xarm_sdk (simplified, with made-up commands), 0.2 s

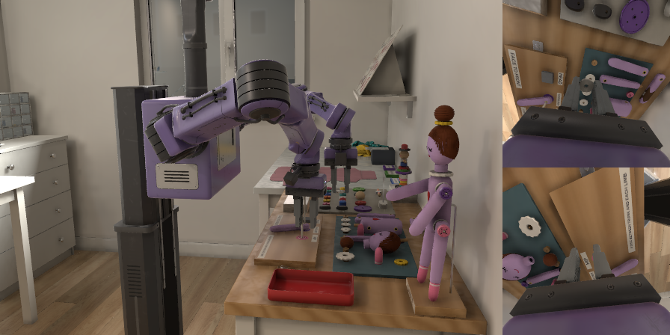R 351 -81 78, 0 2 -100, -99 15 0, 27. L 432 166 109, 1 0 -100, 100 4 1, 26. Base. Camera 451 -1228 438, -20 96 -19, 98 20 -2
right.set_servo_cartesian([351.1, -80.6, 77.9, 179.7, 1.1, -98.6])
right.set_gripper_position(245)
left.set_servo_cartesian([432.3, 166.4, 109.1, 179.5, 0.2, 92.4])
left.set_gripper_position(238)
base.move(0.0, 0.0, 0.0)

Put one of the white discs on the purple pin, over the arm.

right.set_servo_cartesian([406.3, -118.0, 80.1, 179.8, 0.4, -104.4])
left.set_servo_cartesian([405.0, 128.5, 140.0, 179.8, -0.1, 79.3])
left.set_gripper_position(1)
base.move(-0.1, 0.0, 0.0)
